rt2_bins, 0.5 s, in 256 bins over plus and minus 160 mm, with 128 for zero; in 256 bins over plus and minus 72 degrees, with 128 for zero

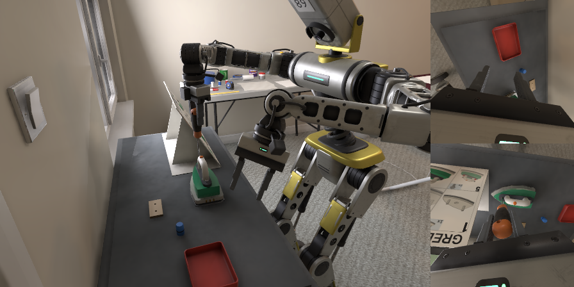R 493 -110 245, 0 0 -100, -16 99 0, 33. L 507 240 191, 41 2 -91, 74 -59 32, 54. Base. Camera 783 717 574, -35 -83 -43, -91 41 -4

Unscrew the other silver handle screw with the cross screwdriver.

0 129 127 129 128 128 171 254 128 128 128 128 128 128 130 128 128 128
